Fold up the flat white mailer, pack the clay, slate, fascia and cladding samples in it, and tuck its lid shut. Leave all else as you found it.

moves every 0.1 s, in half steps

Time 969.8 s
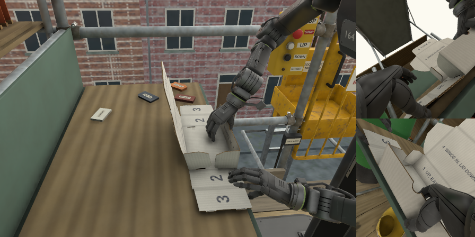C533 R542629419502600501411502455045t513513604i518573605m503567605r489564602l477566592e594563494 L544622359418554521552584486071t513503604i517419605m503420605r490418602l477419590e622576293

L473422513498500490500t499499500
L473414529497500486500t499498500
L476414545497500484500
L481418563497500486500t499496500e483508513
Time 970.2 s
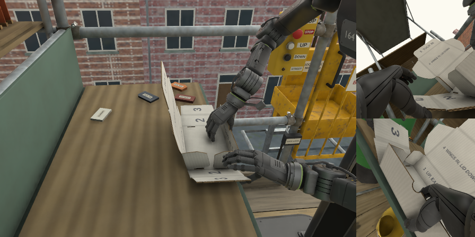C533 R541629419502600501411502455045t513513604i517574605m503567605r489564602l477566592e594563494 L540610362423560520558580485073t513505604i517419605m503420605r490418602l477419590e622573289

L485428575496502490500
L486446586496502492500t499495501
L486462588496502490500
L487478584496500488500
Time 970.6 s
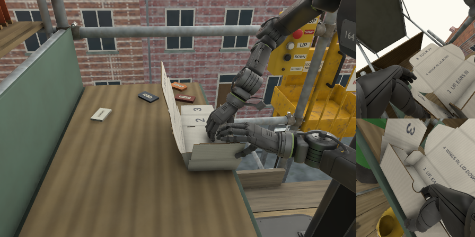C533 R541629419502600501411502455046t513513604i517574605m503567605r489564602l477566592e594563494 L537600375427565519563576483070t511502604i517419605m503420605r490418602l477419590e618577296

L487490576497500484500
L487504564495500478500e462518552
L488512550493500472500t502498501e458510542
L486520537491500468500
